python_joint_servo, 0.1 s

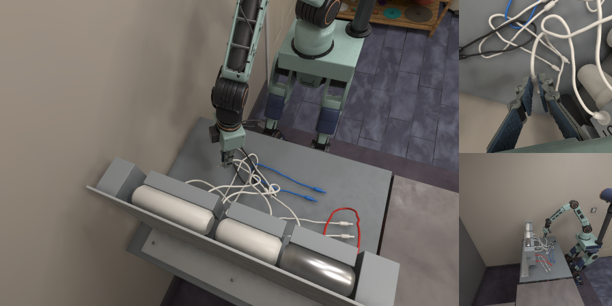R joints 21 29 15 103 -21 40 54, 554 -112 194, 16 -13 -98, 73 68 3, 12. Torso joints 356. Base. Camera 858 149 948, -38 -30 -87, -40 90 -14
arm.servo_j([0.367, 0.503, 0.268, 1.801, -0.363, 0.706, 0.945])
arm.gripper.move(0.012)
torso.move(0.356)
base.move(0.000, 0.000, 0.000)

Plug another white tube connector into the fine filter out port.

arm.servo_j([0.432, 0.477, 0.382, 1.824, -0.385, 0.669, 0.755])
arm.gripper.move(0.006)
